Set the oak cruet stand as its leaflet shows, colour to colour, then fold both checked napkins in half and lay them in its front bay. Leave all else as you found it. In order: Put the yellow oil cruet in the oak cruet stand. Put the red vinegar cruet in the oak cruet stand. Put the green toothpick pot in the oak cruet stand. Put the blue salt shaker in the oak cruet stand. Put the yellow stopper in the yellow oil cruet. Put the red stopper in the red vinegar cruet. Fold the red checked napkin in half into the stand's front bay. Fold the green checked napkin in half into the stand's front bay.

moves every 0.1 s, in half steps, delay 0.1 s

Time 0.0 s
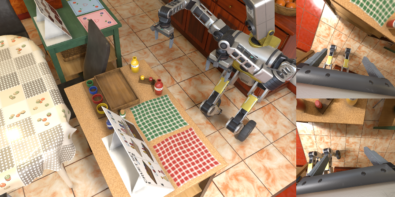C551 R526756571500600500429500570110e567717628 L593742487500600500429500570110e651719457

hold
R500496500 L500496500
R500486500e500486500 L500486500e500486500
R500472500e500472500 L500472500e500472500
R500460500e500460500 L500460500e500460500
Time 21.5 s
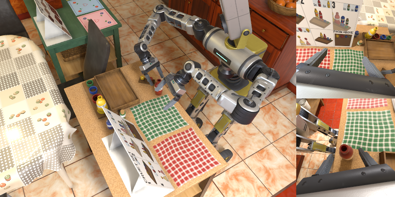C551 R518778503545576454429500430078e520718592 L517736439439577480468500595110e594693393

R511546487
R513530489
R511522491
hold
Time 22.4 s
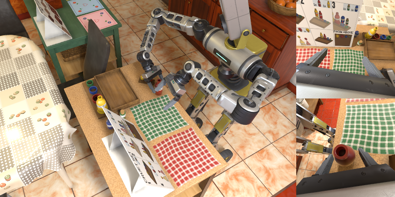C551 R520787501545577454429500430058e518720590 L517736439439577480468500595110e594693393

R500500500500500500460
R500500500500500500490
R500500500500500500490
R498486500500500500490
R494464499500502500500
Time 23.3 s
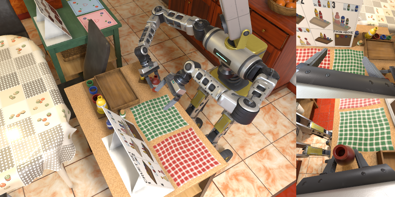C551 R511776498537577448418500442050e519718591 L517736439439577480468500595110e594693393

R421480481498538500500
R421484481498538500500
R421486481500538500500
R421488483500538500500
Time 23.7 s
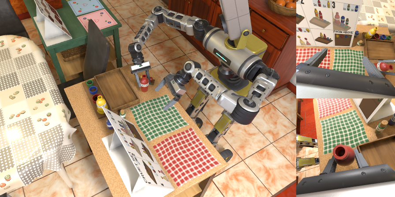C551 R494772494521576439405500467050e518718589 L517736439439577480468500595110e594693393

R421488483500538500500e487494485
R421488483500538502500e486494481
R421490483500538502500e486496481
R421494487500538500500
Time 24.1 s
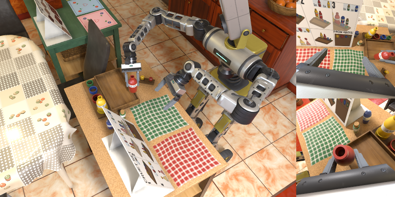C551 R477770491503576436400500495050e515717585 L517736439439577480468500595110e594693393

R421496487500538500500
R421496485500538502500
R423498485500538502500
R423498485500538500500
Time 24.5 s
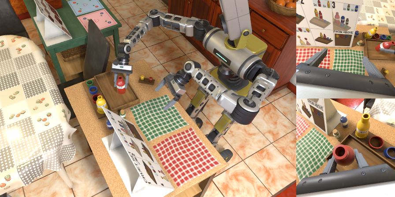C551 R459770487485576437403500524050e511717579 L517736439439577480468500595110e594693393

R423500487500538500500
R423504487500538500500
R423506487500538502500e480492454
R423506489500538502500e481494450
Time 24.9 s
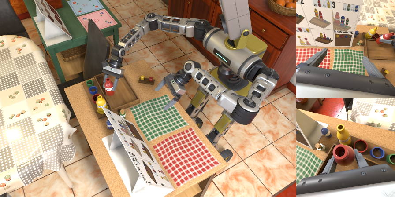C551 R443771484468577444413501550050e506717569 L517736439439577480468500595110e594693393

R427506491500536500500e483502446
R436510492500532500500e485506446
R450516493502524502500e490506455
R470522495502516502500e493508469
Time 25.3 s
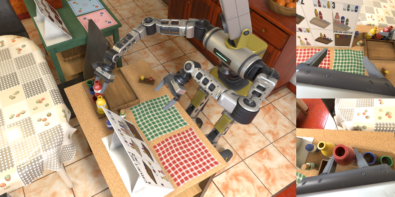C551 R429773483456577453427500569050e503718559 L517736439439577480468500595110e594692392

R486518499500508500500e498506484
hold
hold
hold
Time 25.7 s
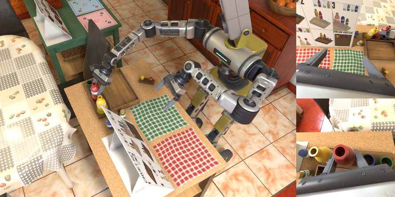C551 R427775482454576455430500571050e503719556 L517736439439577480468500595110e594692393

hold
R500500500
hold
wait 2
R500510500
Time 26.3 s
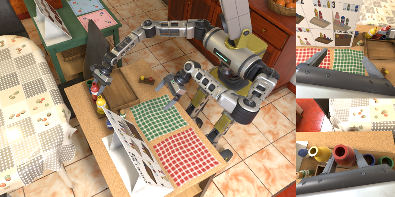C551 R427775482454577455430500571050e503719556 L517736439439577480468500595110e594692392

R498520502
R498526502
R498526500
R500524500
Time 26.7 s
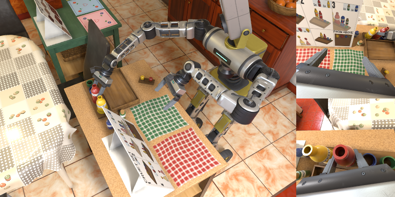C551 R426781483454577455430500571050e503721555 L517736439439577480468500595110e594692392

R500520500
hold
hold
hold
R500504502500500500514 L515502485500496498500
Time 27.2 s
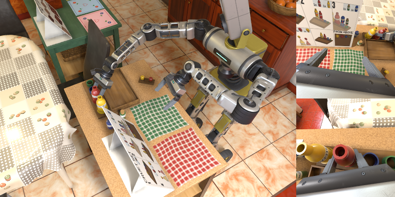C551 R426783482454576455430500571050e503723554 L517736439439577480468500595110e594692392

R502502502500500500513 L531504467503492494500
R509484509 L549506446505488490500
R519462516500502500495 L564508434505484488500
R534444521500504500500 L573508428505482486500
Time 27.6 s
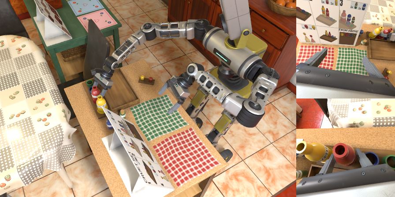C551 R428781484454576455430500571058e504721559 L525737431445580478462500592110e603693386

R552438519500506502500 L573508428505482486500
R572460503498514502500 L571508426505482486500
R588486482496522504500 L571508426507482487500
R592502464495526506500e501496506 L573510426507482487500
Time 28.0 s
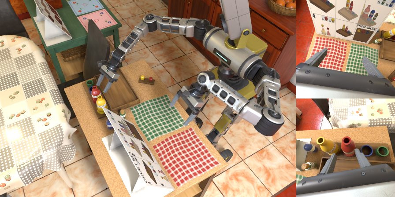C551 R441771486449575458436500577058e506716569 L541738415456586475450500587110e620696379

R586506456495528506500 L573510428507480487500
R579508447495528506500 L571508428509480487500
R574512441495528506500 L569506430509482489500e581510496
R567516432495528506500 L562508438507484491500
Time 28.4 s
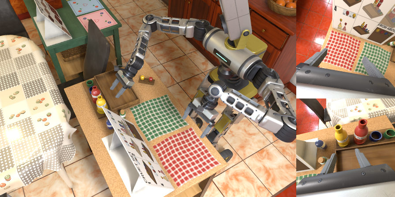C551 R459772476438571467453500588058e504719561 L556740399468591475438500579110e638699377

R561518429497528506500 L551506449505488490500
R548518434497524506500 L536506463505492492500
R537514443498518504500e500516418 L522504478502494496500
R526512460500512502500 L511500489
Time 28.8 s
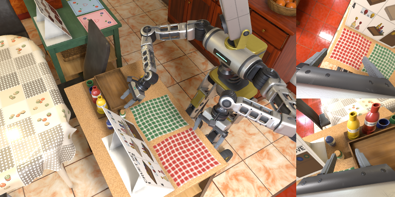C551 R471776461430568478470500595058e502724542 L566742389474594477432500574110e647701377

R514506475500508502500
R507504489 L500500500
hold
hold
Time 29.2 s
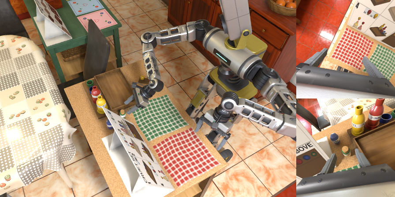C551 R474777456428567481475500597058e503725537 L567742388475594476432500573110e648702377

hold
hold
R490514497
R480528494
R474538494
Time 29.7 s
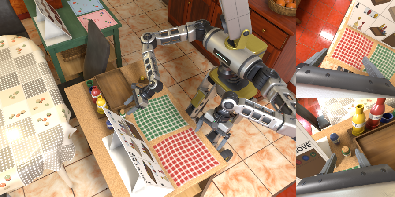C551 R472780456428567481475500597058e503727536 L567742389475594476432500573110e648702377

R474538494
R476532494
R482524494
R484516495
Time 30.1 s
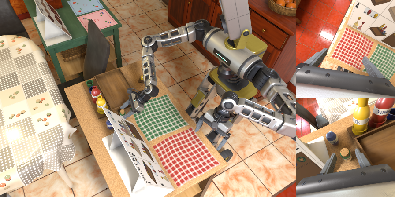C551 R466787455428567481475500597058e504730534 L567742389475594476432500573110e648702377

R488512497
hold
R498502500
R500500500500500500460
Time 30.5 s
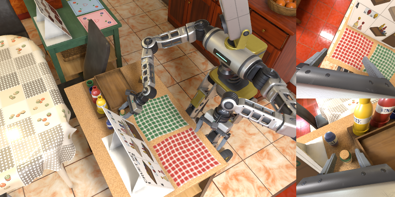C551 R465788454428567481475500597058e505731534 L567742389475594476432500573110e648702377

R500500500500500500460
R500500500500500500460
R500500500500500500490
R500496500500500500490
R500478500500500500490
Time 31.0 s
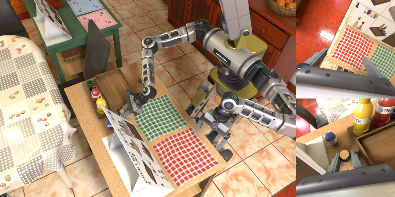C551 R465788454428567481475500597031e505731534 L567742389475594476432500573110e648702377

R495456506e493474511
R488436523e489462531
R476424544e487456551
R468426559e490458565
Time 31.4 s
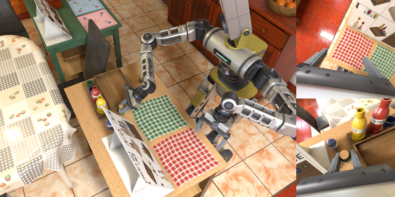C551 R462776459428567481474500597031e502724540 L567742389475594476432500573110e648701377

R463432569e495462572
R461436573e501468572
R457440572e506470569
R451450574e510474567
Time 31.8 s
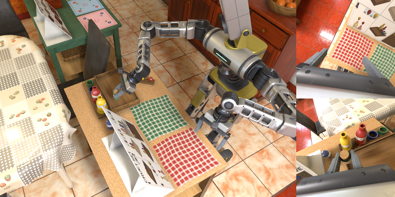C551 R454762474428567481475500597031e503716556 L567741389475594476432500573110e648701377

R445460575e514482566
R436474578e516486562
R431488576e515492550
R427504572e514500540
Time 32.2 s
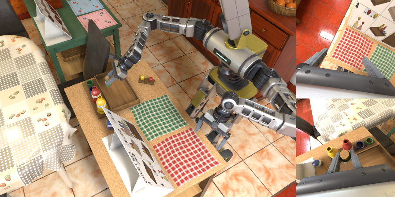C551 R441756491428567481474500597031e506713568 L567742389475594476432500573110e648701377

R425516567e510506525
R426532563e505508513
R427544555
R427550551
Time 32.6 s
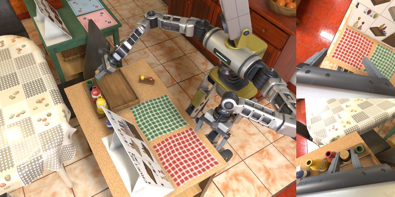C551 R425762505428567481475500597031e507715572 L567742389475594476432500573110e648701377

R429554546
R440552537
R453548528
R470538517
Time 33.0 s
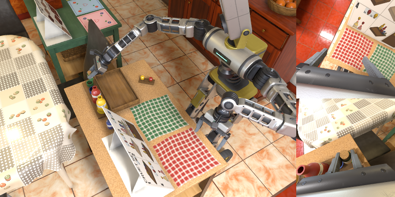C551 R411773513428567481475500597031e506719567 L567742389475594476432500573110e648701377

R487528509
R498514502
hold
R500500498
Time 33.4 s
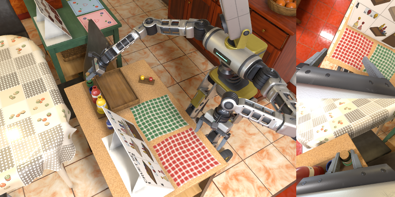C551 R410777514428567481475500597031e506721566 L567742389475594476432500573110e648701377

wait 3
R500510498
R502522496
R502528496
R500528498
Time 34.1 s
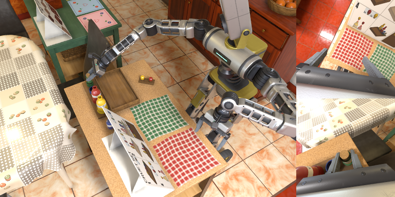C551 R410780514428567481475500597031e505723564 L567742389475594476432500573110e648701377

R502528498500500500500
R502520500e497502494
R502512498
hold
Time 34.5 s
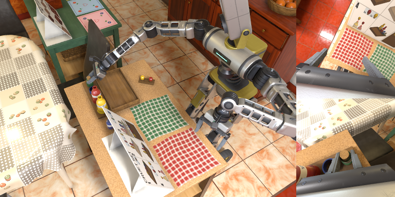C551 R410785514428567481475500597031e505724563 L567742389475594476432500573110e648701377

hold
hold
R502506498500500498514
R502506498500500498512
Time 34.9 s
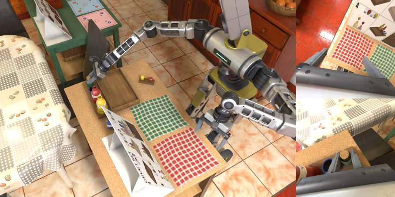C551 R410785514428567481475500597044e505724563 L567742389475594476432500573110e648701377

R500502500500500500500
hold
R508490503
R520474506
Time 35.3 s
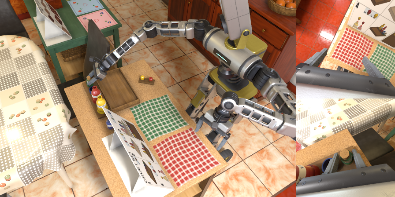C551 R411785514428567481475500597043e505724564 L567742388475594476432500573110e648701377

R538452506500498500523
R556436503500496500500
R567428488500492498500
R571434467500484496500
